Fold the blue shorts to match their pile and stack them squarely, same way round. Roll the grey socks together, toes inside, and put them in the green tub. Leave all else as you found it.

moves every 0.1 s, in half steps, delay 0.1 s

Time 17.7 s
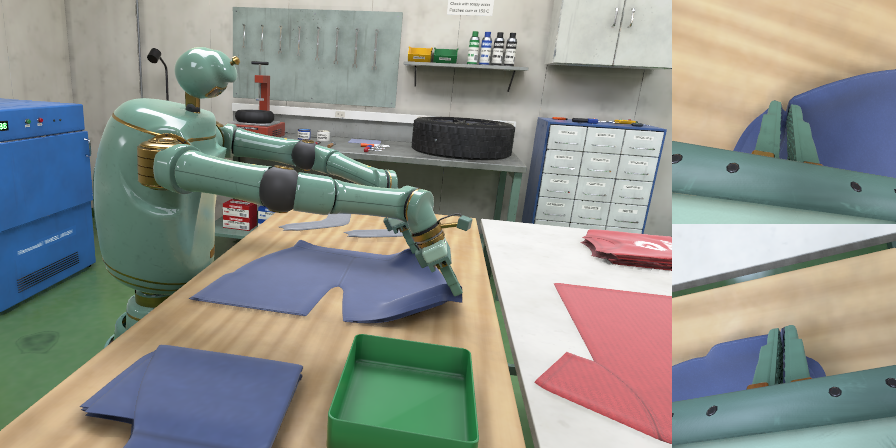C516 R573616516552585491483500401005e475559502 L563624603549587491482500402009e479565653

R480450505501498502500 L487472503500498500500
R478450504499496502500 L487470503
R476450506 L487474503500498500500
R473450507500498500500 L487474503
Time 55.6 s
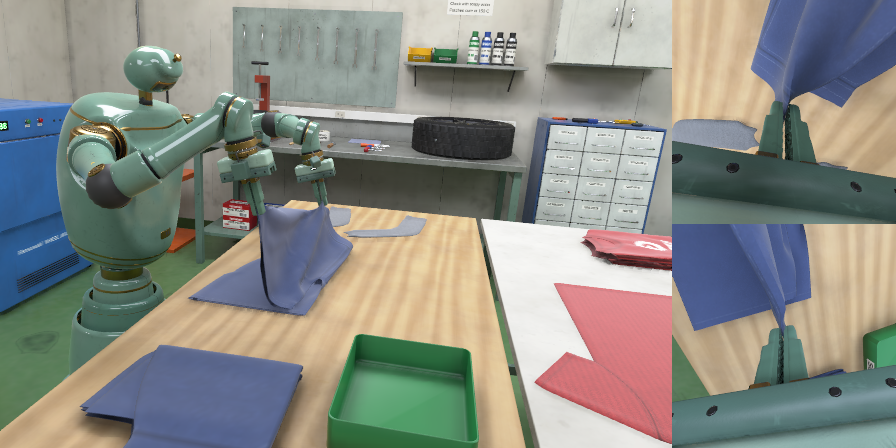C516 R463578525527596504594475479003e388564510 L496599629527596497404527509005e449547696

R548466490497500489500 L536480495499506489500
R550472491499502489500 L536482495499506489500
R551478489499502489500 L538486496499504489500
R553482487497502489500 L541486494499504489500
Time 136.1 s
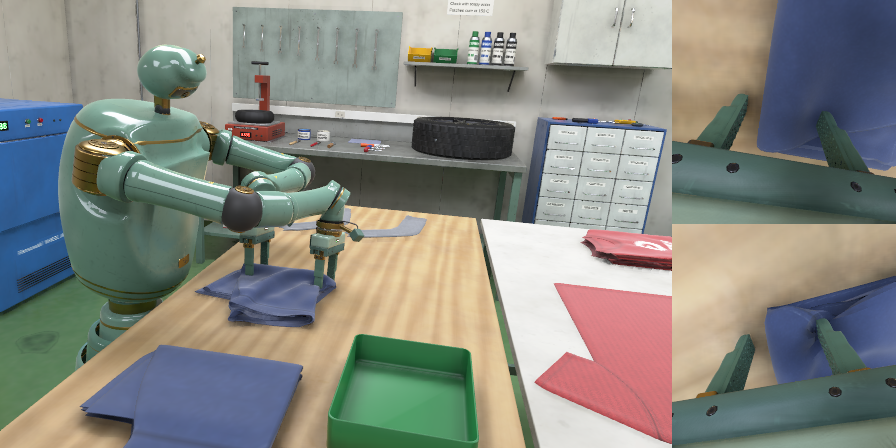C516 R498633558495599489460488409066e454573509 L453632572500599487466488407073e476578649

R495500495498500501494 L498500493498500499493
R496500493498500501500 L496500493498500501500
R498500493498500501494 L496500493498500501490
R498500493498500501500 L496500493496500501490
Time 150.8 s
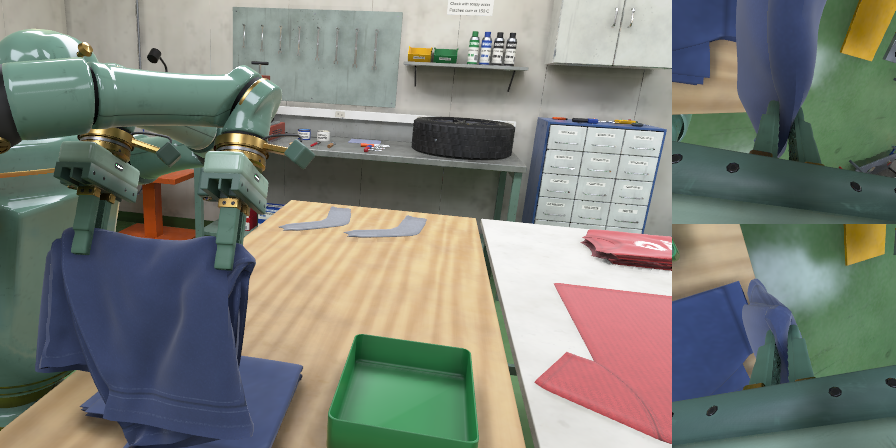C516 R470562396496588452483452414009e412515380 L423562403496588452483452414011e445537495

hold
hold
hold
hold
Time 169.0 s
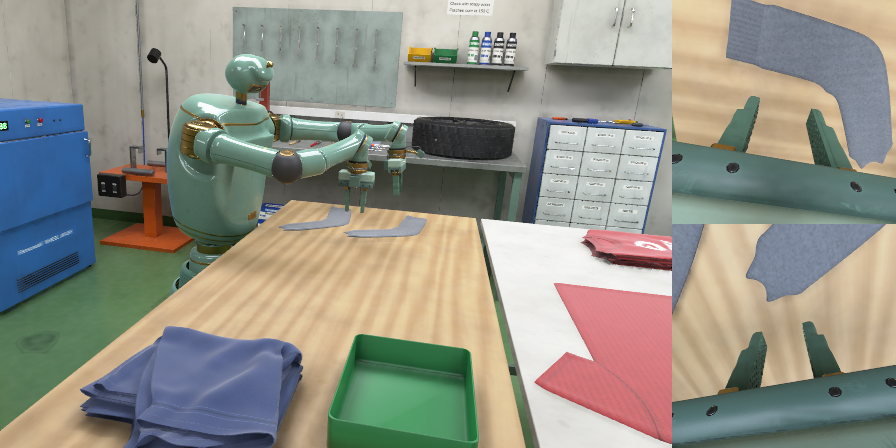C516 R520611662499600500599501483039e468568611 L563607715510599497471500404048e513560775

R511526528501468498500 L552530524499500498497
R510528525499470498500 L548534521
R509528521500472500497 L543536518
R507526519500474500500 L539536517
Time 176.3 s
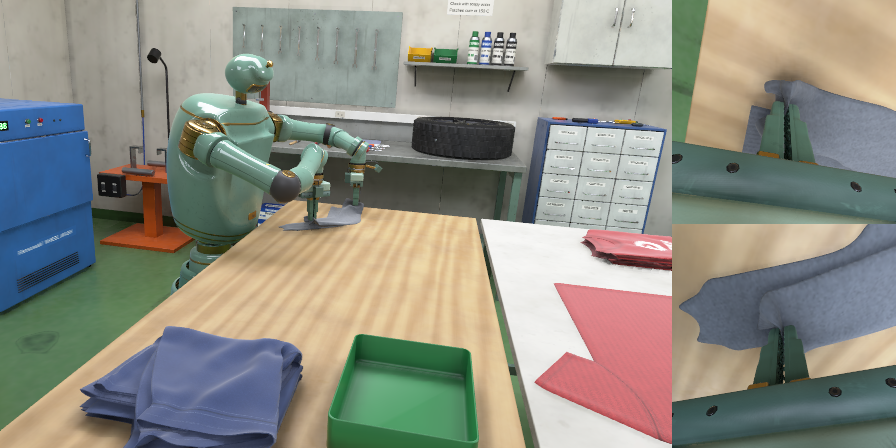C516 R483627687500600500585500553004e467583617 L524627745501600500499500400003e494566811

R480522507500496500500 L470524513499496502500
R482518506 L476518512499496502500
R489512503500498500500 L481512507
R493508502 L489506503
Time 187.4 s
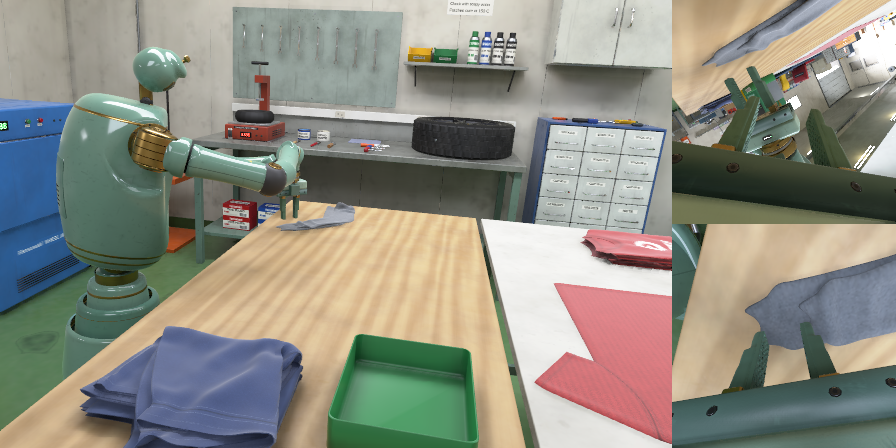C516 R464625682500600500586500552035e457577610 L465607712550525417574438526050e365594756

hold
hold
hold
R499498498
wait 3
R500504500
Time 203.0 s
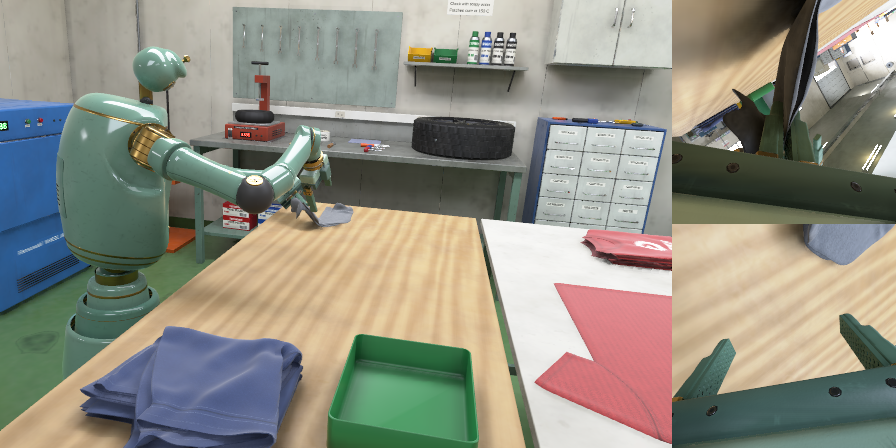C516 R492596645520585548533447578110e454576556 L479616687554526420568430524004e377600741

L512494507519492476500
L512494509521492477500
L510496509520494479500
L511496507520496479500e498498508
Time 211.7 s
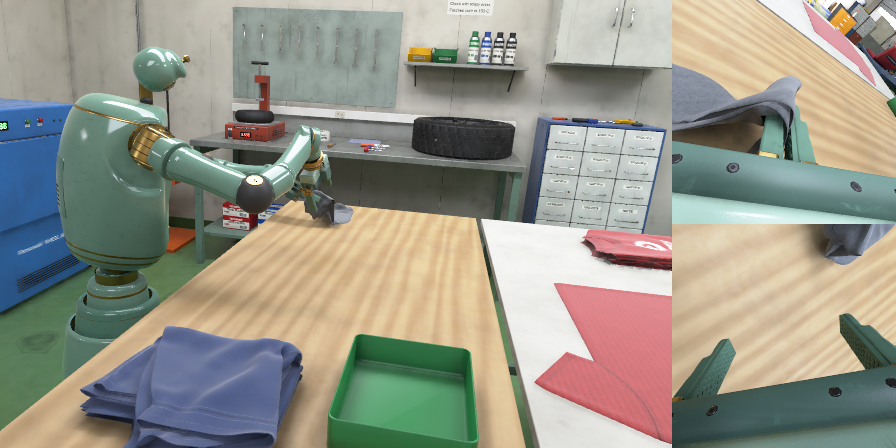C516 R492596645520585548533447578110e454576556 L492612695584528454466462414004e377595745

L512490493518508478500
L512490495521508477500
L511490497523506477500e507506489
L510492494525506478500e504518485
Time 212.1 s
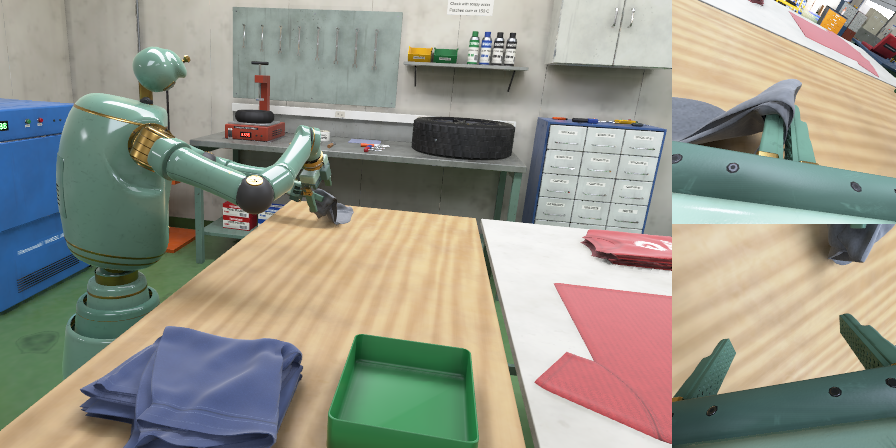C516 R492596645520585548533447578110e454576556 L495610694585522453457477412004e380593745

L507494496525506478500
L507494496525506478500
L507494498524506480500
L505496497526506480500
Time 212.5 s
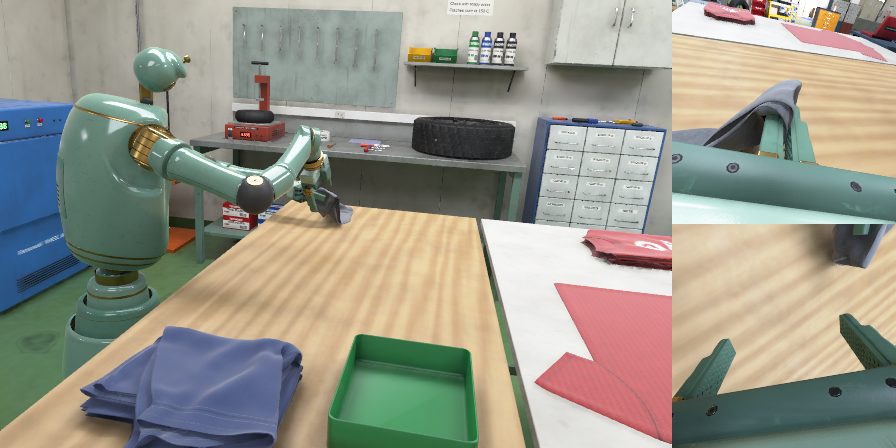C516 R492596645520585548533448579110e454576556 L497609693586516452451501413004e380597741

L503496497526504482500
L502496499526502482500
L501498498527504483500
L500498500527504484500
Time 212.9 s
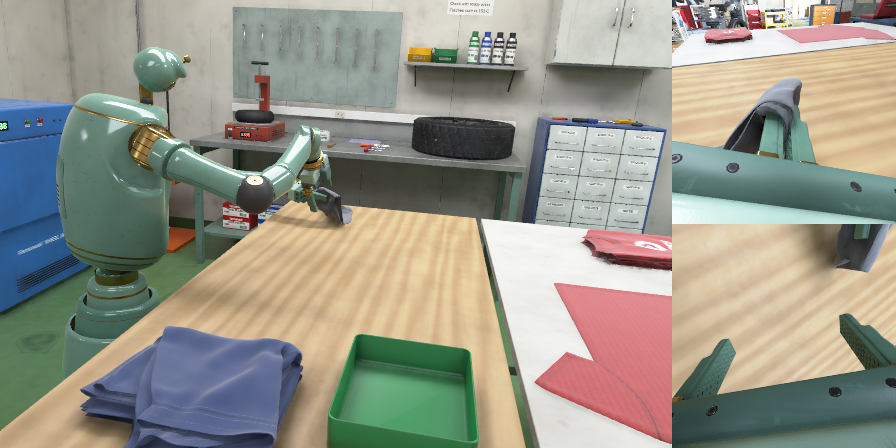C516 R492596645520585548533447578110e454576556 L498608693587512451450527418004e380601738

L500498500527504484500
L498498499527504484500
L498500499527504484500
L498498499527504484500
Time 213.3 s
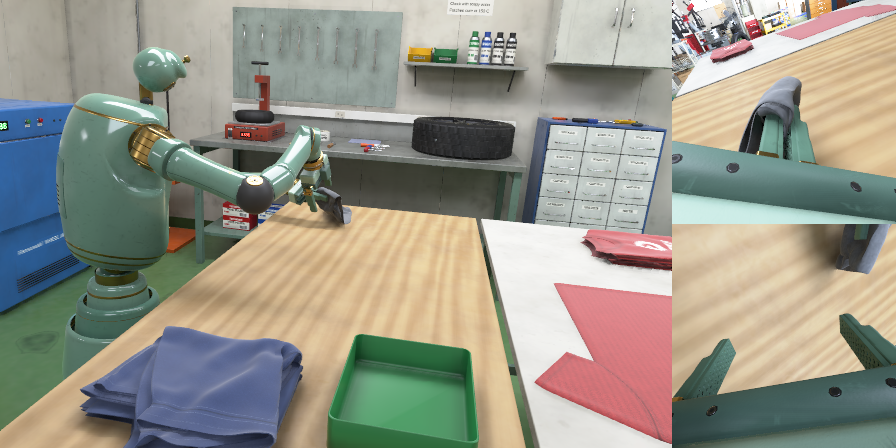C516 R492596645520585548533447578110e454576556 L498608692586512451452549427004e380602736

L500498500527504484500
L500498500527504484500
L498498499527502484500
L498498499527502484500
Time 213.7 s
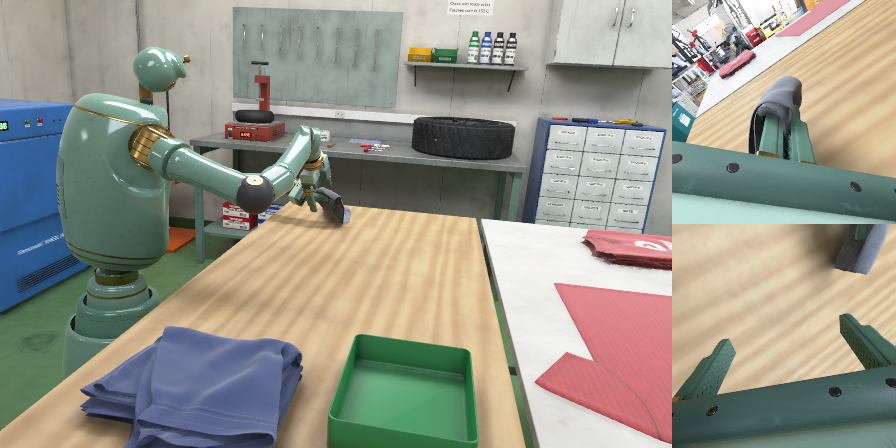C516 R492596645520585548533447578110e454576556 L498608693586512451457568441004e380604735

L498500499527504484500
L498500499526504486500
L500498500524504486500
L500496500522504487500
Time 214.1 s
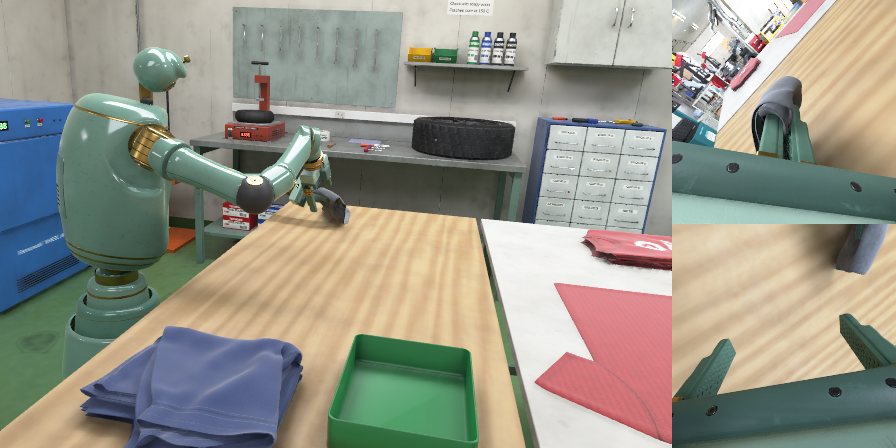C516 R492596645520585548533447578110e454576556 L498608693586512451464583457004e379604735

L498500499517502490500
L498500499512500493500
hold
L500498500502500499500
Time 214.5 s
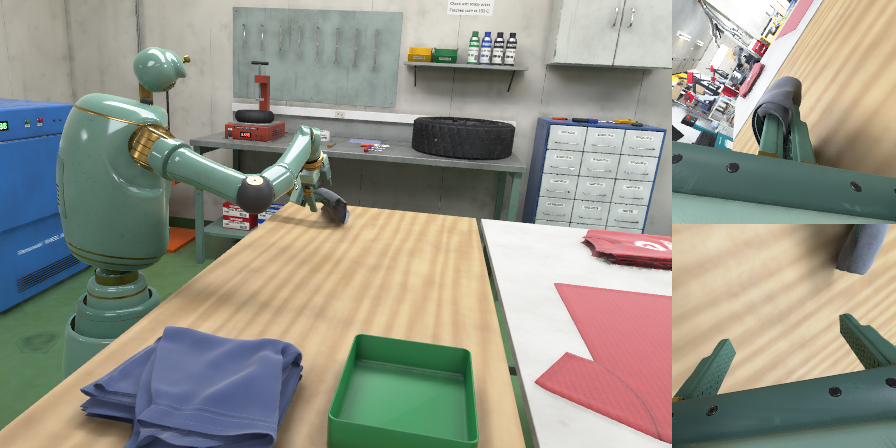C516 R492596645520585548533447578110e454576556 L498608693586512451470590469004e379605734

hold
hold
L498498499
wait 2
L498498499504502499500
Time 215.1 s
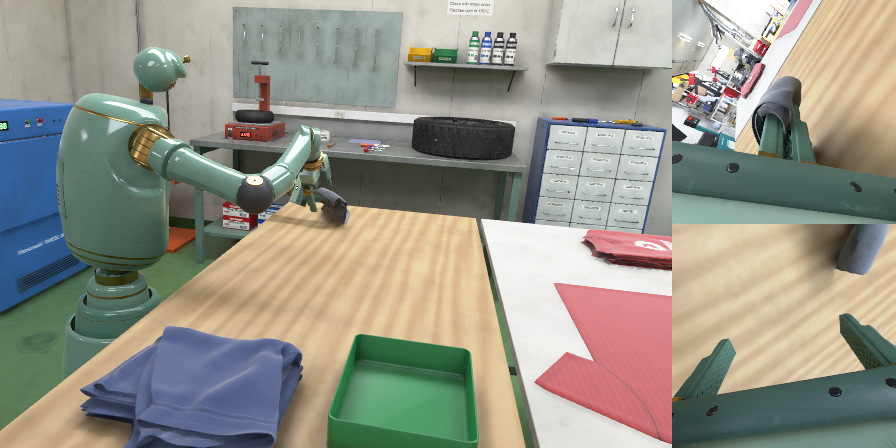C516 R492596645520585548533447578110e454576556 L498608693587512451471591470004e379605734

L498500501509502496500
L499500504516502494500
L499500504521502491500
L499500504526502488500
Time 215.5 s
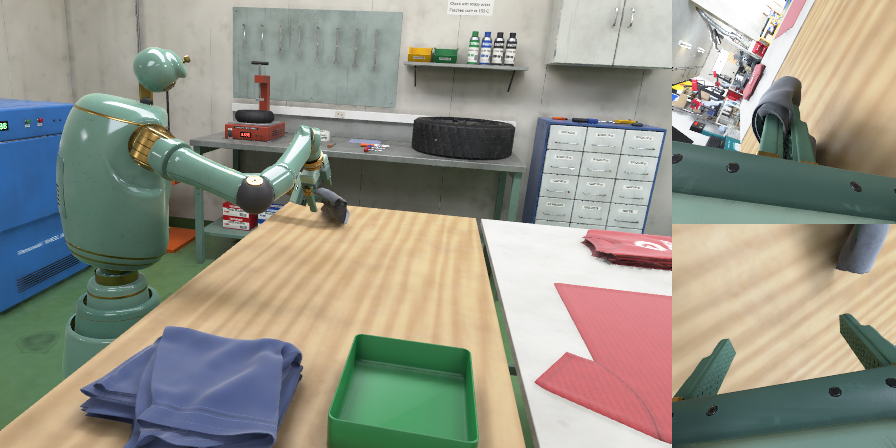C516 R492596645520585548533447578110e454576556 L498608693586513451474594479004e379604735

L499500504530502487500
L499500504530504487500
L499500504530504487500
L499500504530504487500
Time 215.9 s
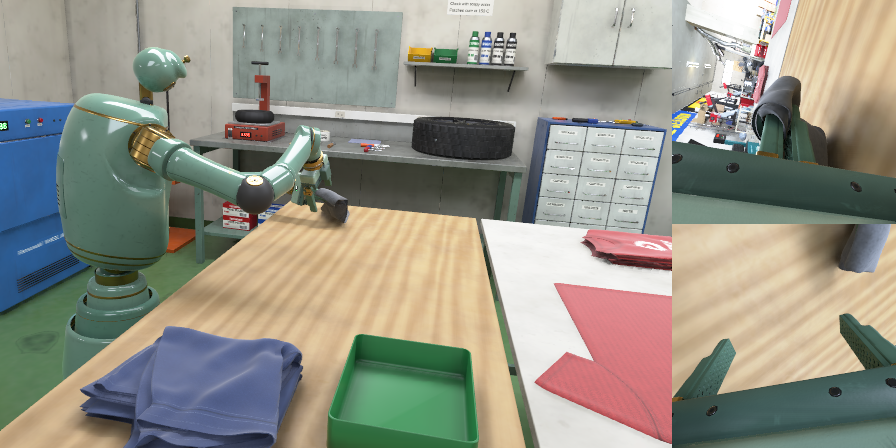C516 R492596645520585548533447578110e454576556 L498609694587516452481598498004e379603736

L498500501530504487500
L498500501530504487500
L499500504531506485500
L499500504531506485500
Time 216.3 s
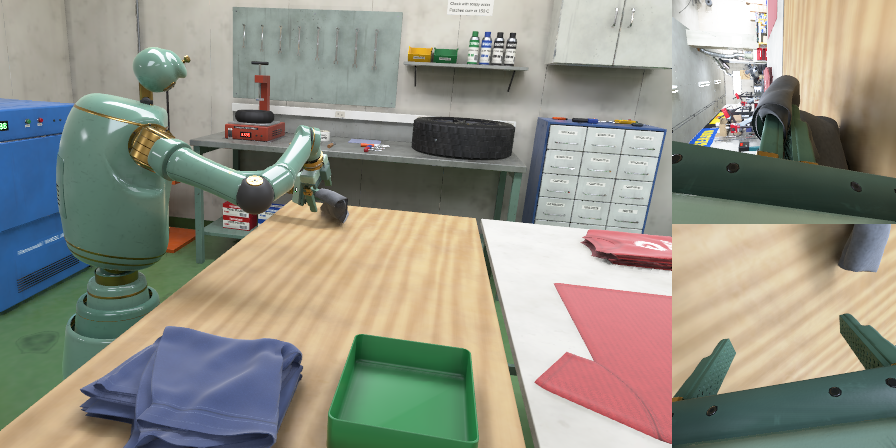C516 R492596645520585548533447578110e454576556 L498609695587518454493597524004e379602737

L499500502530506487500
L498500501530506487500
L498500501531506485500
L499498502529506485500
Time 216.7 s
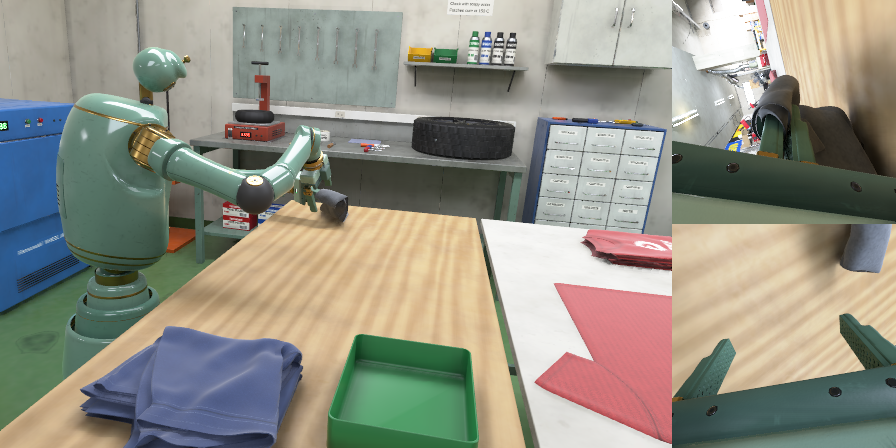C516 R492596645520585548533447578110e454576556 L498610695586520454502590543004e380601738

L500498500529506485500
L498498499529506485500
L498498499529506485500
L498498499529508485500
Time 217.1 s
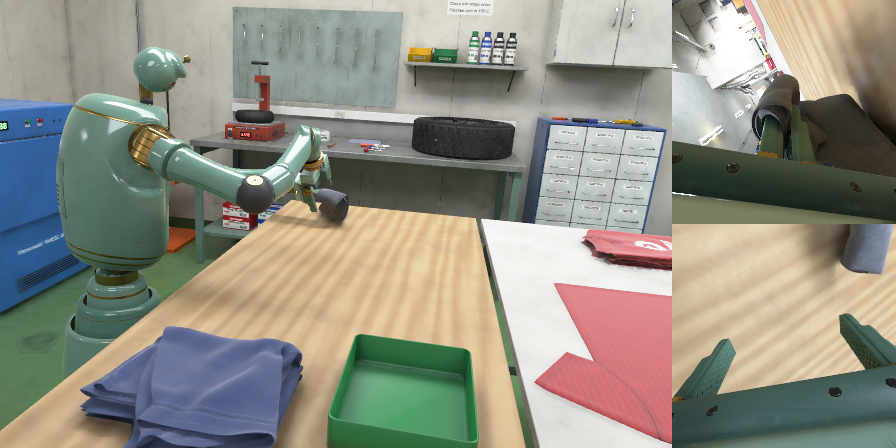C516 R492596645520585548533447578110e454576556 L498610695587520455514577562004e380600739

L498498499529508485500
L498500499529506485500
L500498500529506485500
L501498498524506486500e504486509
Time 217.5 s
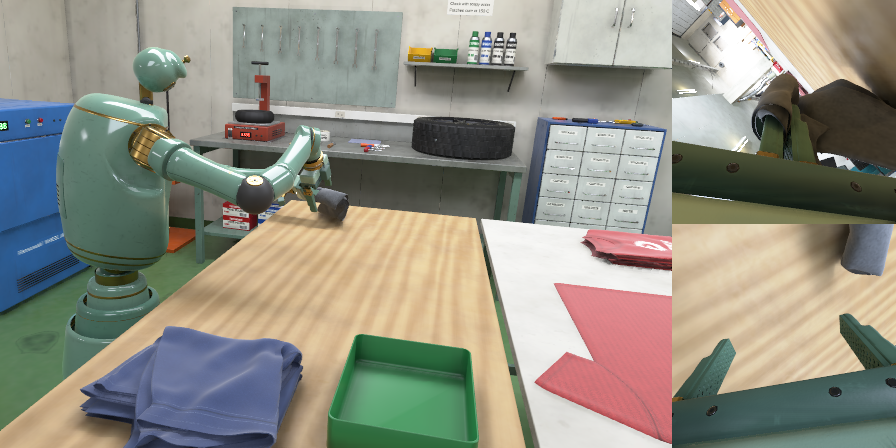C516 R492596645520585548533447578110e454576556 L498610695587521455527557578004e380599739

L500494492522506487500e513448528
L497498495522506489500e523404546
L497500505524506488500e525396538
L497502510528506487500
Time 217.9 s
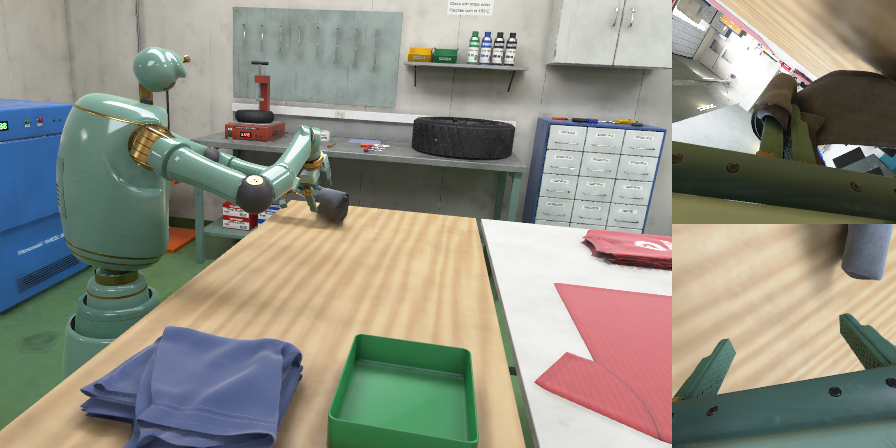C516 R492596645520585549533447578110e454576556 L498609695587520454535540585004e383588745

L497502503530508487500
L497500497529508485500
L499498498529506485500
L499498498529506485500
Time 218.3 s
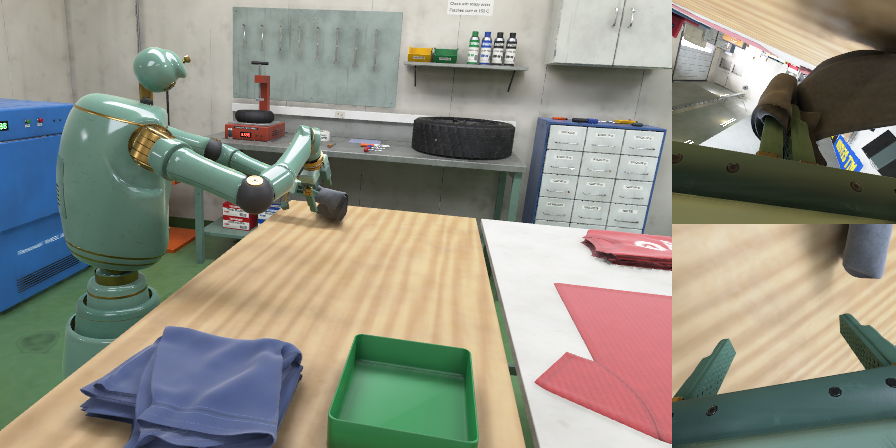C516 R492596645520585549533447578110e454576556 L498609695587520454543516589004e385580748

L498500499529508483500
L498498499529508485500
L499498498529506485500
L500498500527506484500
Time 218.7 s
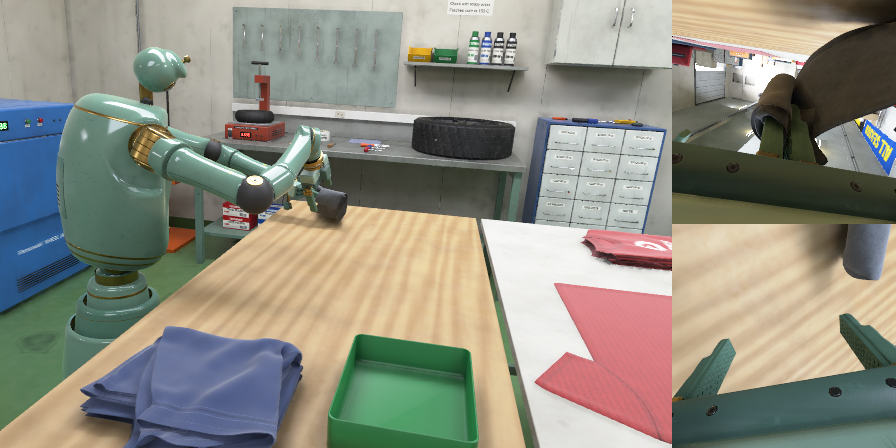C516 R492596645520585548533447578110e454576556 L498609695587520454548491587004e385581747

L498498499524506488500
L498500499519504491500
L498498499514502493500
L498498499507502496500
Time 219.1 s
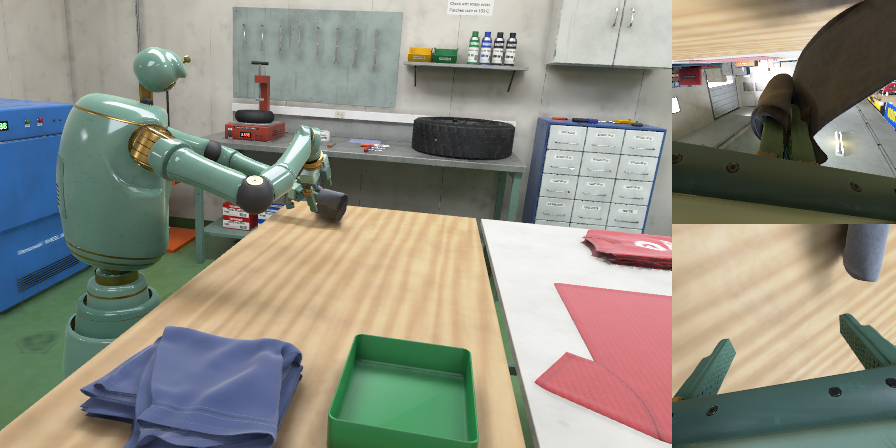C516 R492596645520585548533447578110e454576556 L498610695587520455550472582004e384582747

hold
L500500500
hold
hold
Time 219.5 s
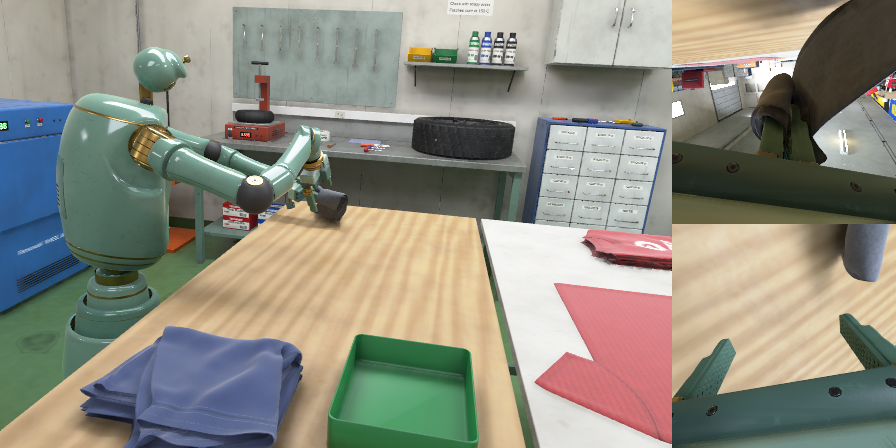C516 R492596645520585548533447578110e454576556 L498610695587520455550470581004e384582747

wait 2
L498498499505502497500
L498498499510502494500
L500498500517504490500
L498498499524506488500
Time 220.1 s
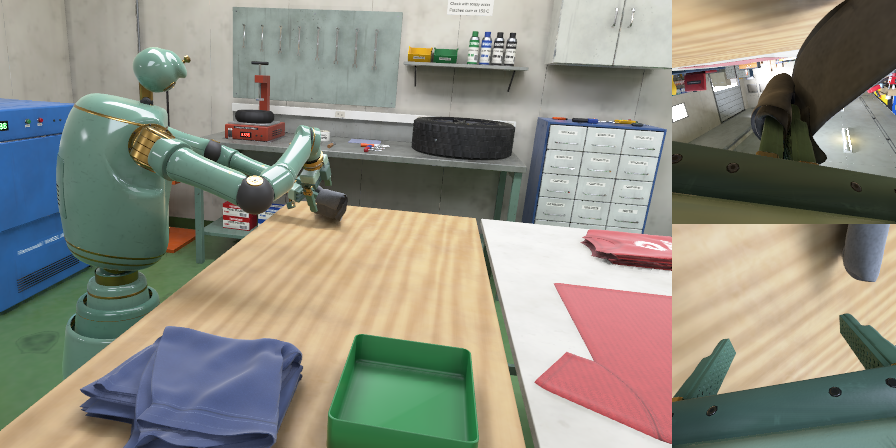C516 R492596645520585548533447578110e454576556 L498610695587520455550466580004e384582747

L498498499526506486500
L498498499529506485500
L498500499531508484500
L500500500531508484500
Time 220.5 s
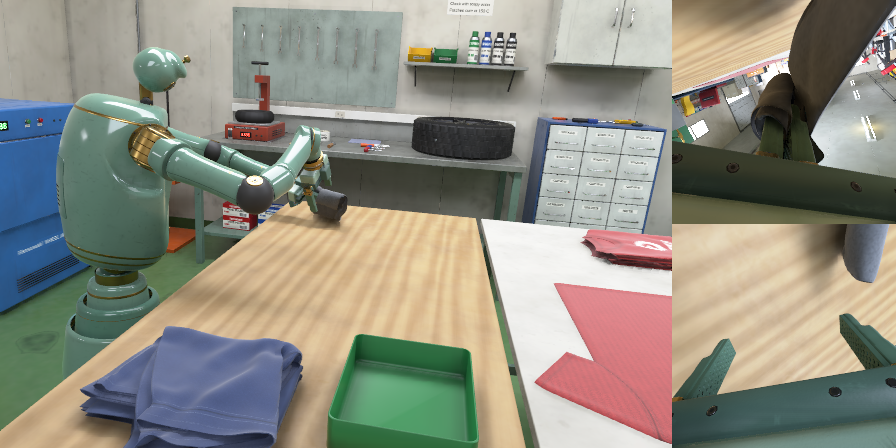C516 R492596645520585548533447578110e454576556 L498610696587520455549449571004e384582747

L500498500529506485500
L499498498529506485500
L498498499531508484500
L498498499531508484500
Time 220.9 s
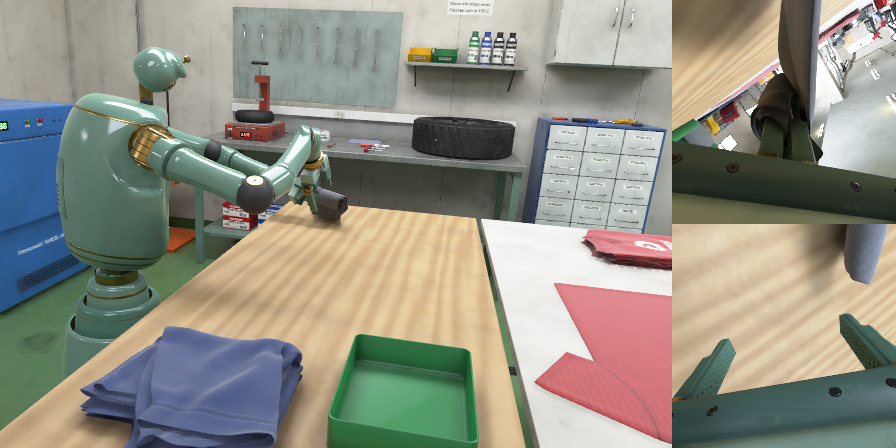C516 R492596645520585548533447578110e454576556 L498610695587520455544427552004e384582747

L498498499529508485500
L498498499529506485500
L500498500529506483500
L500500500529508483500
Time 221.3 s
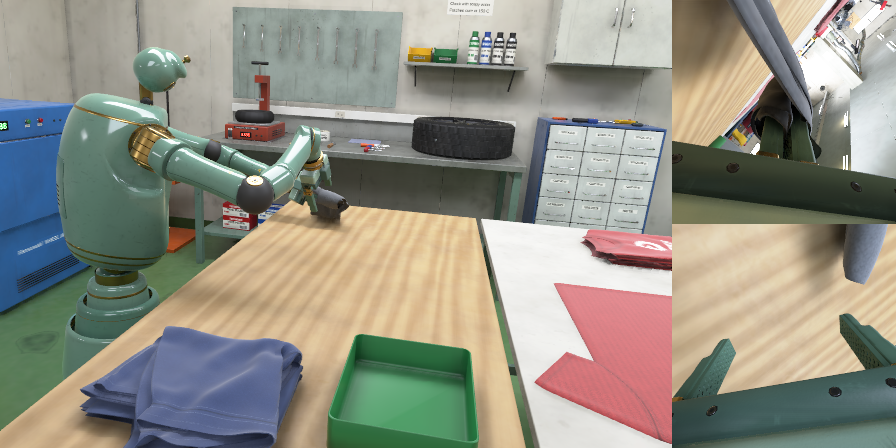C516 R492596645520585548533447578110e454576556 L498609695587521455537412531004e384581747

L498500499531508485500
L498498499531506485500
L498498499529506483500
L498498499529508483500
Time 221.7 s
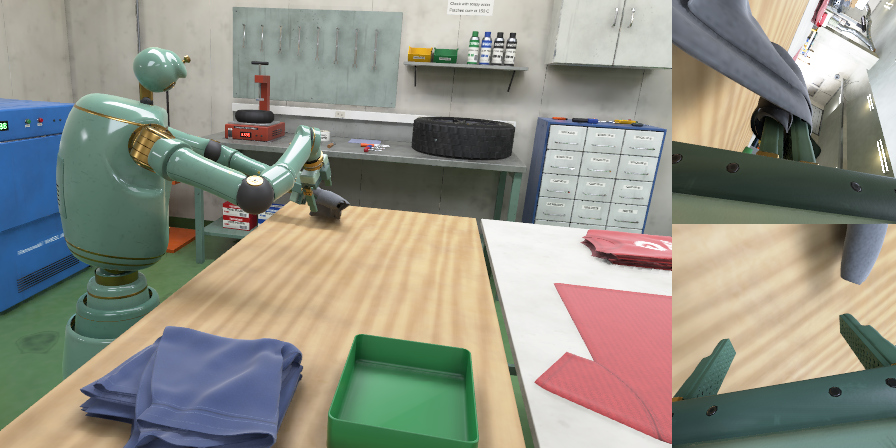C516 R492596645520585548533447578110e454576556 L498610695587521455527404508004e384581747

L500500500531508485500
L500498500531508485500
L498498499529506483500
L498498499529506483500
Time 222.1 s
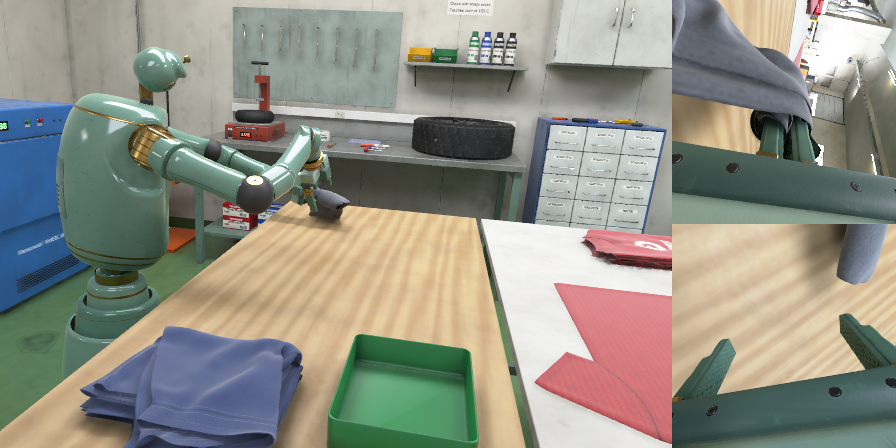C516 R492596645520585548533447578110e454576556 L498610695586521454515402484004e385581747

L498500499531508485500
L500500500531508485500
L500498500529506483500
L498498499529506483500
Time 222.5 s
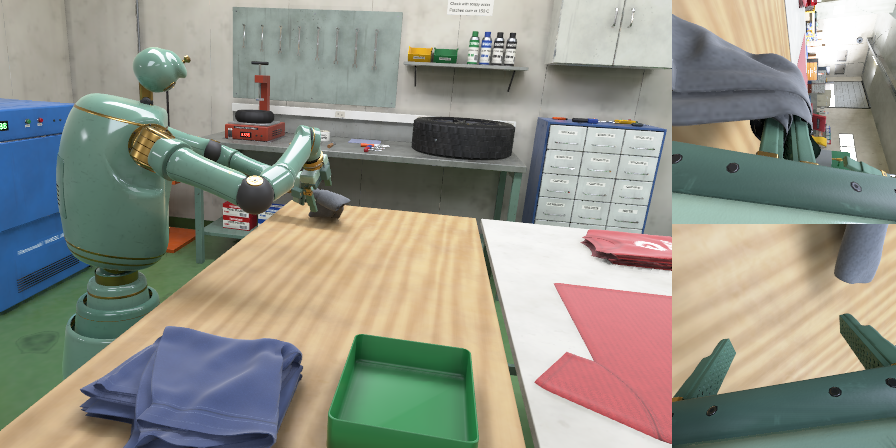C516 R492596645520585548533447578110e454576556 L498610696587521454502408462004e384581747

L498498499528506487500
L498498499524506488500
L500498500519506491500
L500500500512504493500
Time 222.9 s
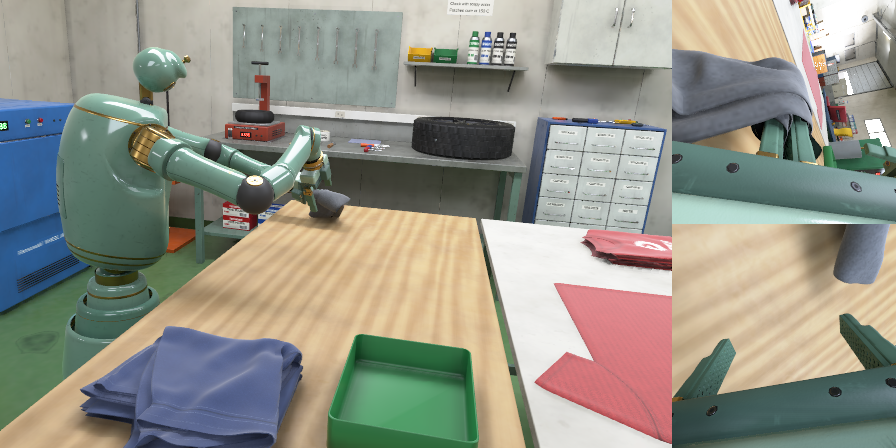C516 R492596645520585549533447578110e454576556 L498609695587520455490418444004e385581747

hold
hold
hold
hold
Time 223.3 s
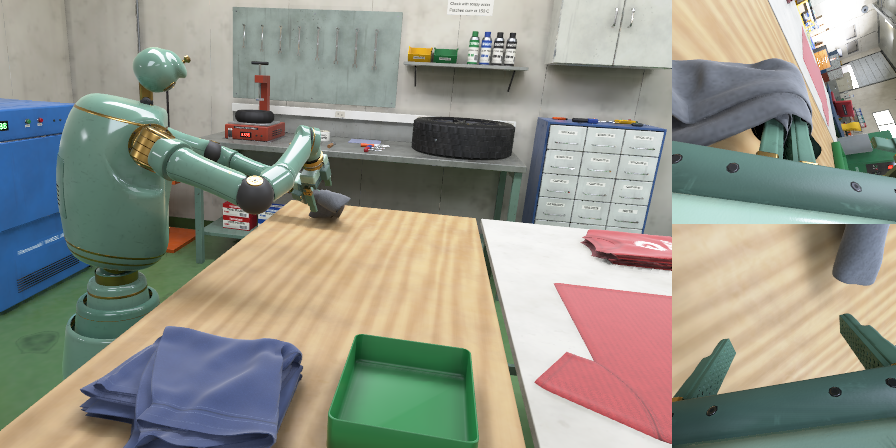C516 R492596645520585548533447578110e454576556 L498610695587520454486421440004e384582747

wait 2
L498498499505500497500
L498498499512502495500
L498498499519504491500
L500498500524506486500
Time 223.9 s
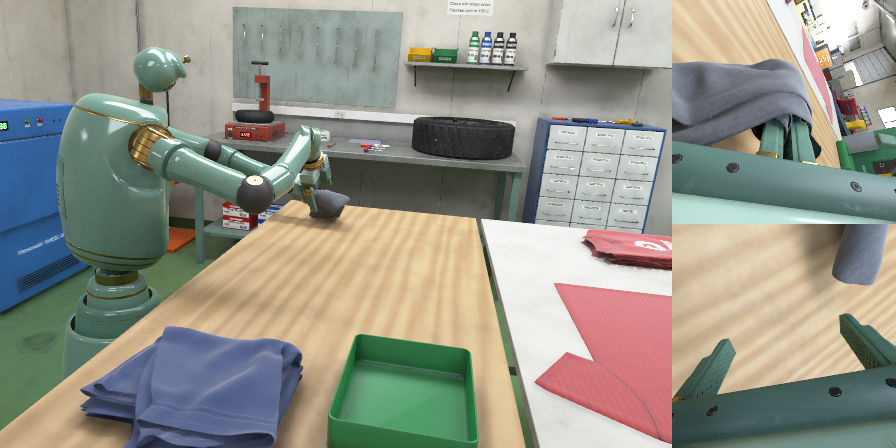C516 R492596645520585548533447578110e454576556 L498610695587521455484426435004e385581747

L500498500529508485500
L498498499531508485500
L498498499531506484500
L498500499531508484500e498508499
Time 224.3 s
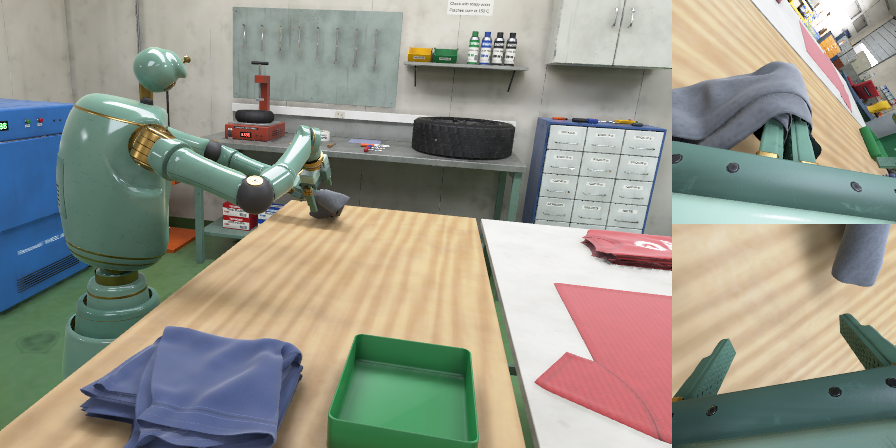C516 R492596645520585548533448579110e454576556 L498609695587521454474441423004e385581747

L500498500531508484500e493524496
L499500502529506483500
L498498499529506483500
L498498499531508484500
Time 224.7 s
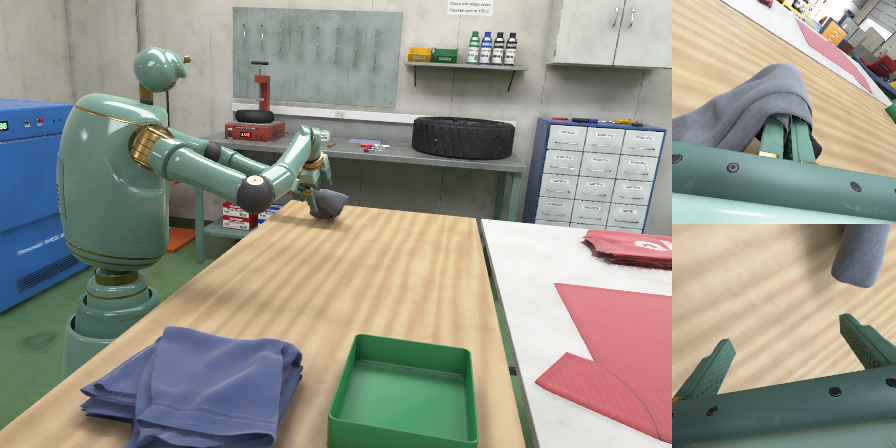C516 R492596645520585548533447579110e454576556 L498610695587520455462468413004e384583747

L500498500531508484500
L500500500531506484500
L498498499531506484500
L499498502531506484500
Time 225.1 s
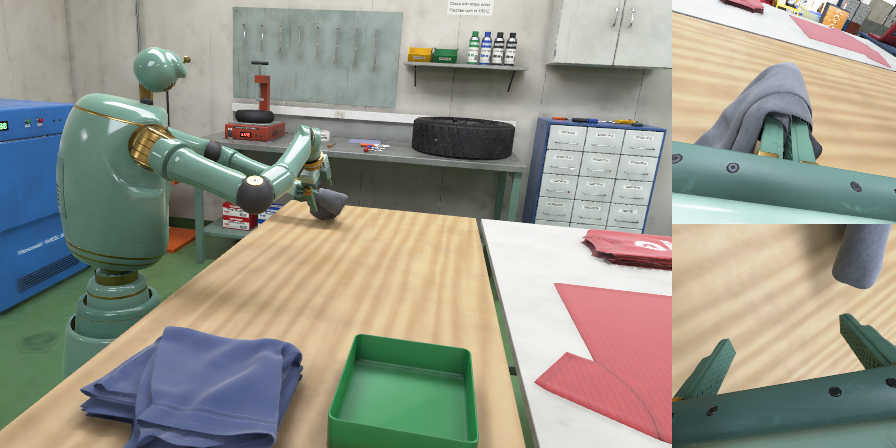C516 R492596645520585548533448578110e454576556 L498610695587520455455494411004e384582747

L500498500531508484500
L498498499531508484500
L498498499531508484500
L498500499531506484500
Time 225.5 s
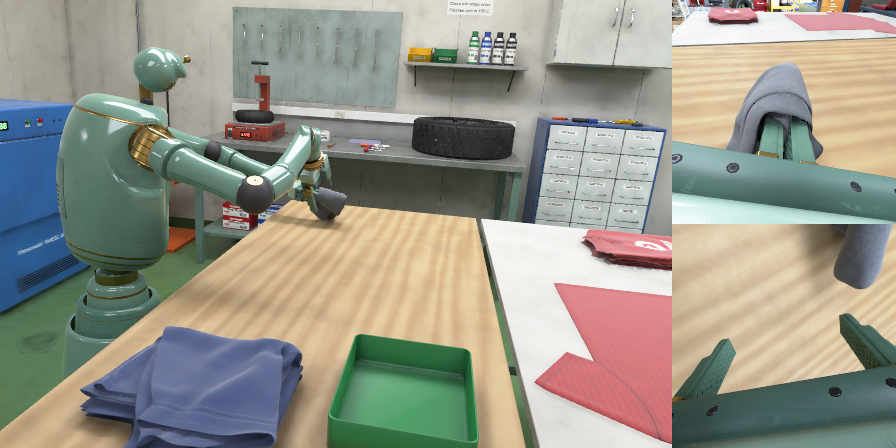C516 R492596645520585548533447578110e454576556 L498609695587520455451521415004e384582747

L500498500531506484500
L500498500531508484500
L500498500531508484500
L498500499531508484500
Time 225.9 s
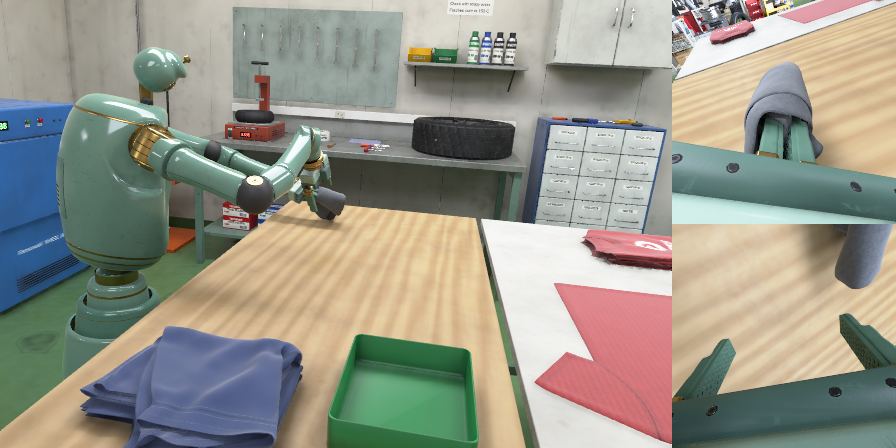C516 R492596645520585548533447578110e454576556 L498609695587520454451546426004e384582747

L498498499531506484500
L498498499531506484500
L498498499529506485500
L500498500526506486500
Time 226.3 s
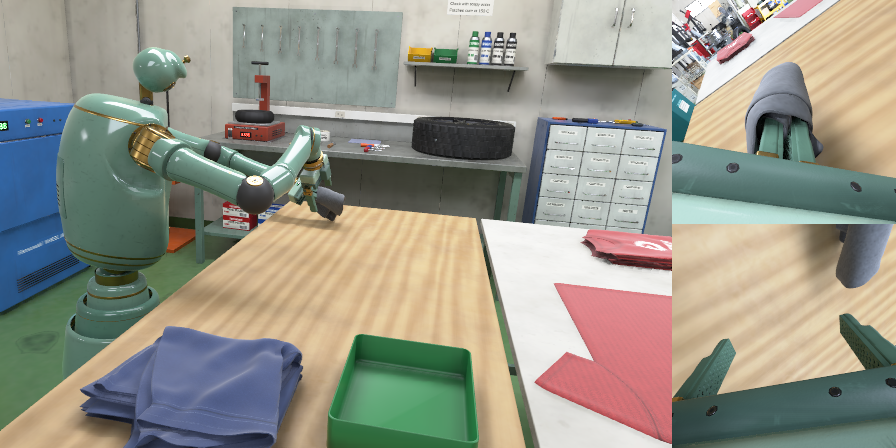C516 R492596645520585548533447578110e454576556 L498610695587520455454568442004e384582747

L502498501519506491500
L502498501512506495500
L499498502507504498500
hold
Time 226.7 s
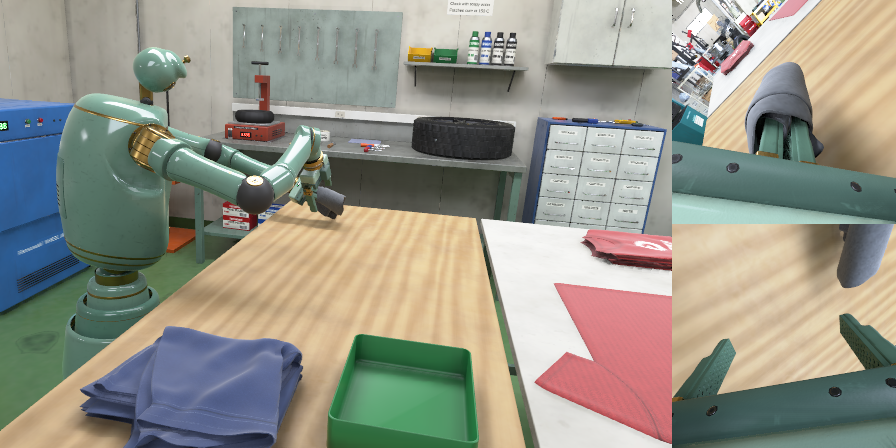C516 R492596645520585548533447578110e454576556 L498610696586521454457577454004e385581747

hold
hold
hold
hold
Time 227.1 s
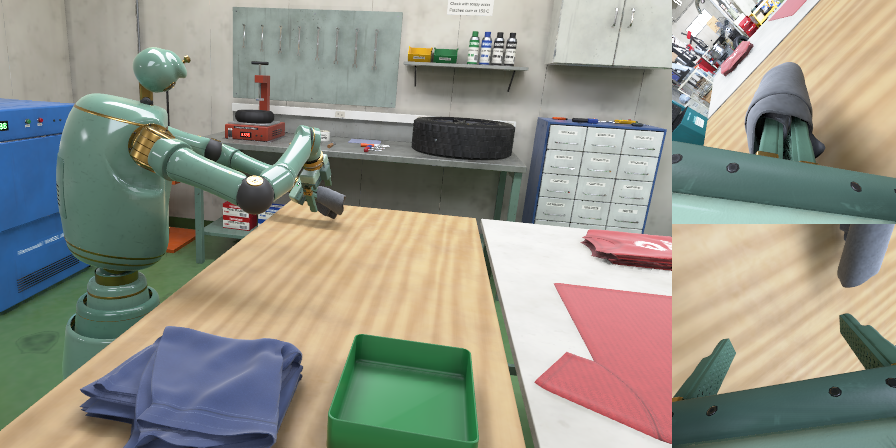C516 R492596645520585548533447578110e454576556 L498609696586521453457578454004e385580747

hold
hold
hold
R498492499498500501500 L499492496502500499500
R498486499497502503500 L498484493503502497500
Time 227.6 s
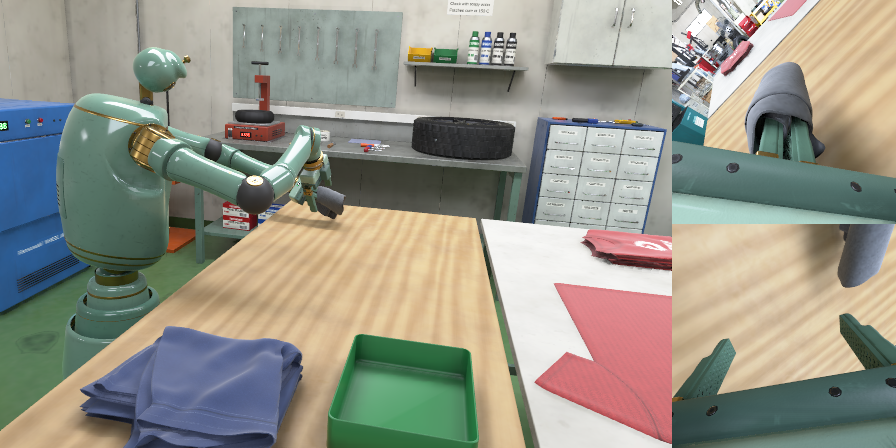C516 R492596645520585548533448579110e454576556 L498609696586521454457578454004e385580747

R498478499497504503500 L497474489503504495500
R498468499495504505500 L496464482505506495500
R498460499492506508500 L496454476506508493500
R498456499492508508500 L492452475506510493500
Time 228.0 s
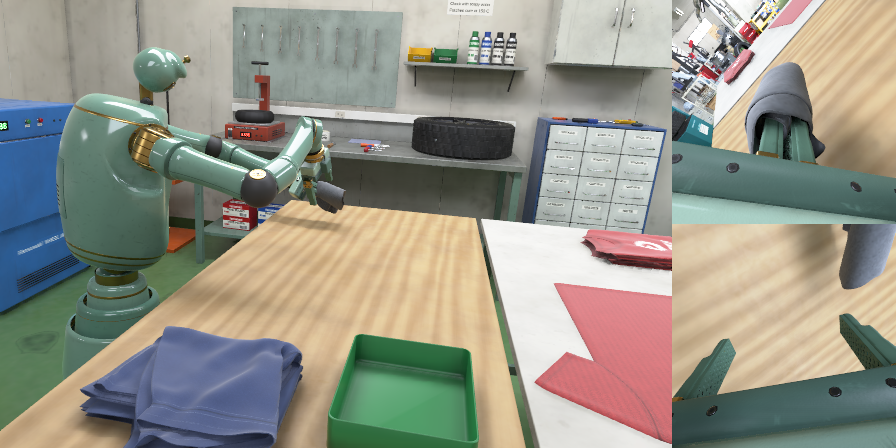C516 R492591645518588544537452580110e456572558 L498603693585519451458581458004e386577748

R498454501491508510500 L491448473508510492500
R497454503491508510500 L488450474508510492500
R499454504491508510500 L486450474508510492500
R497456503491508510500 L484454473510510494500
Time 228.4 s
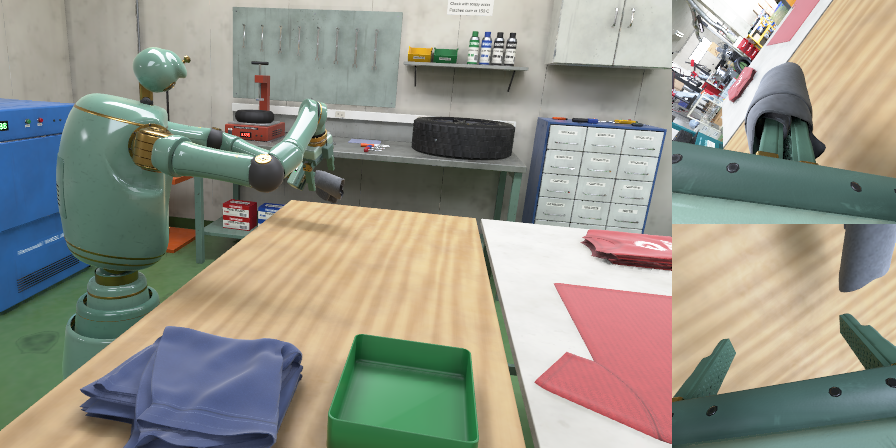C516 R492581645514592537545461580110e459564564 L496592687582517446460585466004e387570749

R497458503491508510500 L484456473510510494500
R497460505491508510500 L484456475508510494500
R498462506491508510500 L481458476508510494500
R498462508491508510500 L481460478510510494500
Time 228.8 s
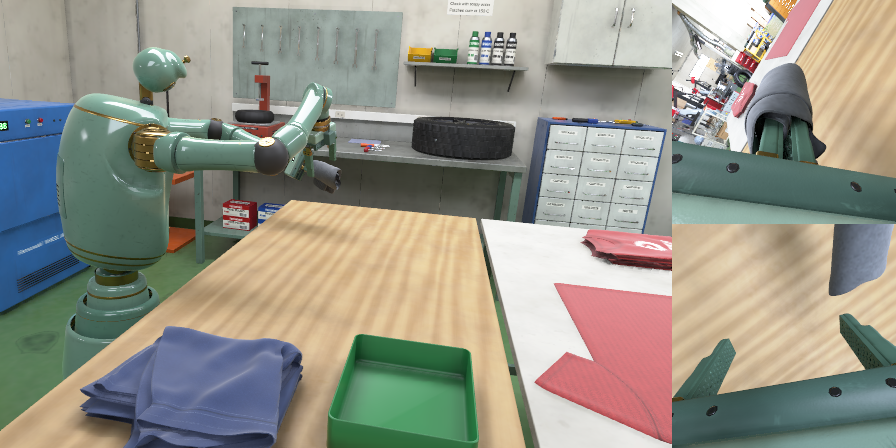C516 R492572646508595530553470580110e461554570 L493583681579517442462589474004e387561750

R495464509491508510500 L479462478510510494500
R494466513493508512500 L479464478510508494500
R493468519494506513500 L479466480510508494500
R492468523496506514500 L477468479512508495500
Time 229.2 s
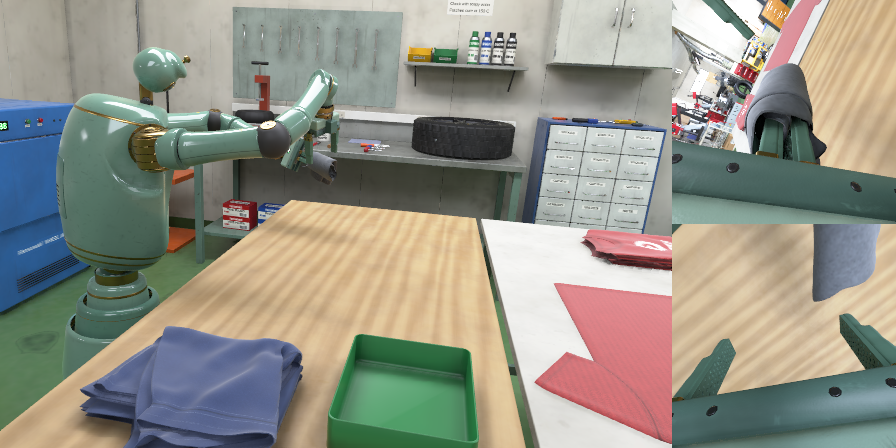C516 R491565649501597523560481578110e462545577 L488575677576519438464592483004e387553751

R490470528496506514500 L477470479511508497500
R489470532494506515500 L476470481509508496500
R489474534494506513500 L476472483509508496500
R489476534494506513500 L477476486509508496500
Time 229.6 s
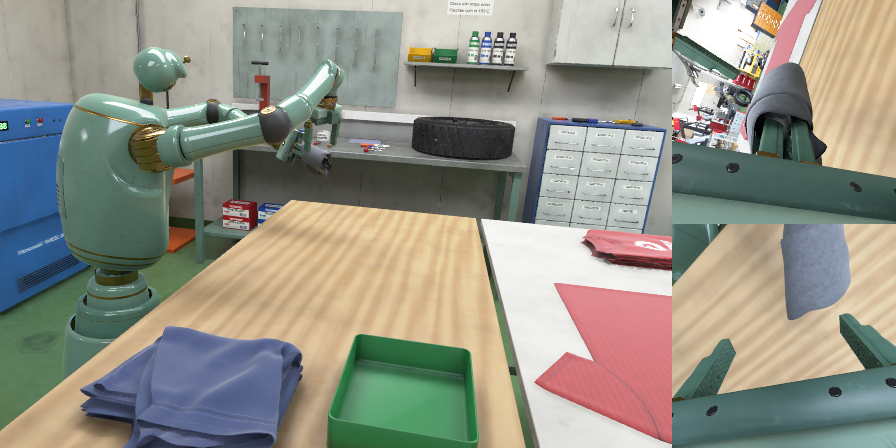C516 R489559655491598519565491576110e461537587 L483569673573521435466594493004e385544750

R490480530497506512500 L479480486509506498500
R493482527498506508500 L482484489507504498500
R495488519498504506500e495494536 L486488492505504497500
R499492512499502504500e497504526 L491490495504504499500
